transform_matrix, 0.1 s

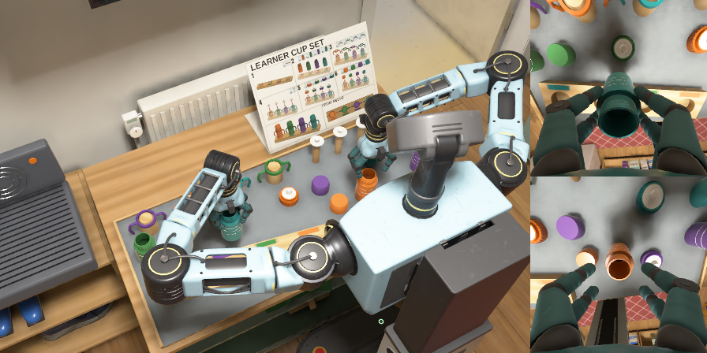R 366 -134 159, 0 0 -100, -16 -99 0, 59, tips 19 -38 131, 19 38 131, -19 38 131, -19 -37 131. L 391 284 165, 1 -1 -100, -11 -99 1, 38, tips 19 27 130, 19 -27 131, -19 -28 131, -19 28 131. Base. Camera -360 518 1403, 54 -24 -81, -45 -89 -3
right matrix: 0.987 -0.162 -0.003 0.366 -0.162 -0.987 -0.002 -0.134 -0.002 0.002 -1.000 0.159; gripper: 0.059; thumb: 0.019 -0.038 0.131; index: 0.019 0.038 0.131; middle: -0.019 0.038 0.131; ring: -0.019 -0.037 0.131
left matrix: 0.994 -0.113 0.008 0.391 -0.113 -0.994 -0.007 0.284 0.008 0.006 -1.000 0.165; gripper: 0.038; thumb: 0.019 0.027 0.130; index: 0.019 -0.027 0.131; middle: -0.019 -0.028 0.131; ring: -0.019 0.028 0.131
base: 0.000 0.000 0.000

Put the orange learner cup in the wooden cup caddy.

right matrix: 0.987 -0.162 -0.004 0.366 -0.162 -0.987 -0.002 -0.134 -0.004 0.002 -1.000 0.159; gripper: 0.060; ring: -0.019 -0.038 0.131
left matrix: 0.992 -0.130 0.006 0.372 -0.130 -0.992 0.001 0.351 0.006 -0.001 -1.000 0.153; gripper: 0.023; thumb: 0.019 0.013 0.126; index: 0.019 -0.005 0.124; middle: -0.019 -0.005 0.123; ring: -0.019 0.006 0.124
